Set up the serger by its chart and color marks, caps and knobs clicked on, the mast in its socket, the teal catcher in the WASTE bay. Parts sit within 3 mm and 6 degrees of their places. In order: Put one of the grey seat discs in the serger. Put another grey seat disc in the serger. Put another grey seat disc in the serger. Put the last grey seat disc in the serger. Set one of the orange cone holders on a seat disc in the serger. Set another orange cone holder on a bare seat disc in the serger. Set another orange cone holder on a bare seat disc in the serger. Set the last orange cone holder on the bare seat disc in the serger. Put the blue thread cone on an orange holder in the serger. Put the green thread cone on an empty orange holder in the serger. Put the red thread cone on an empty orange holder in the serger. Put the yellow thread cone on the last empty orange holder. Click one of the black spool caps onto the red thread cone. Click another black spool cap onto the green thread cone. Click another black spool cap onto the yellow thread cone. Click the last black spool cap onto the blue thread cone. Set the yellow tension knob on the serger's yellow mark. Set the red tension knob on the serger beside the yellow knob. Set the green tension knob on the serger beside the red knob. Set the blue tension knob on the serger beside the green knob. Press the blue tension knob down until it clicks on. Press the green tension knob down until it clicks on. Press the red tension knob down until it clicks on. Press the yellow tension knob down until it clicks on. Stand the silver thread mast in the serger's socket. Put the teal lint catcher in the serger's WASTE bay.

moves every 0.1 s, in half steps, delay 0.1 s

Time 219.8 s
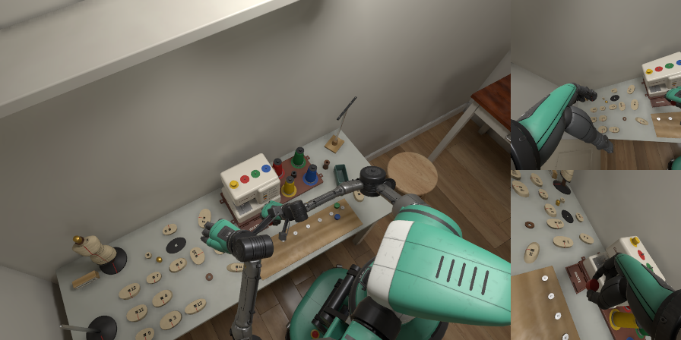C562 R502826367500600500409500543011t515529624i516564625m506545563r490541557l478541552e602792393 L475725316500600499579499438096t515512623i521394624m504394625r487393622l472396602e487737243

R461430575e476456512
R455438581
R450448583
R447460586
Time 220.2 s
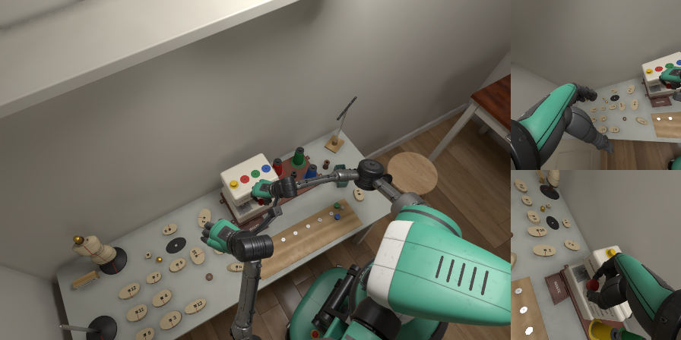C562 R493811384500600500409500542011t515529624i516564625m506545563r490542556l478541551e596783395 L475725316500600499579499438096t515512623i521394624m504394625r487393622l472396602e487738244

R447474589
R450492583
R454508571
R469524549
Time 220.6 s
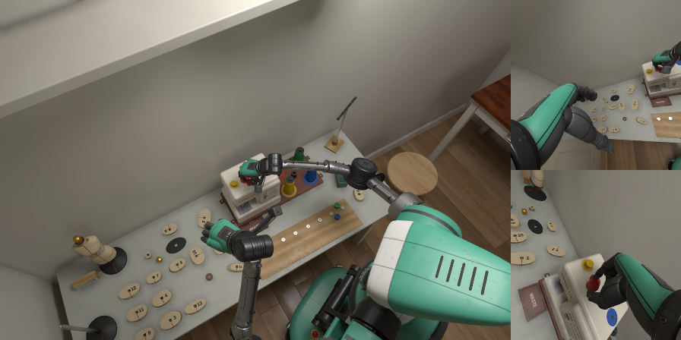C562 R481805402500600499409500542011t515529624i516564625m506545563r490542556l478541551e587777393 L475724316500600499579499438096t515512623i521394624m504394625r487393622l472396602e487737244

R484532526
R494522511
hold
R500502500
